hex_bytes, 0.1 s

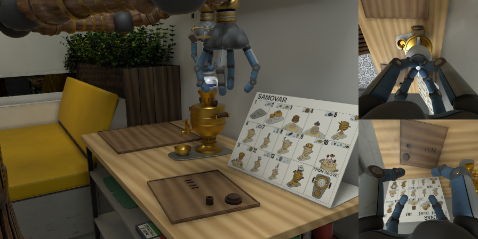R 135 124 974, 0 100 0, 31 0 95, 100, tips 0 -60 179, 60 0 179, 0 60 179, -60 0 179. L 111 93 1371, -2 100 3, 32 -2 95, 11, tips 0 16 179, 16 1 178, 0 -15 178, -15 0 178. Base. Camera 451, -1 22 98, 100 4 0

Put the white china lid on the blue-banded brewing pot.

8008008008008008007C7800800800800800800800800800800800800800800800800800800EFC800800800800800800800800800800800800800800800
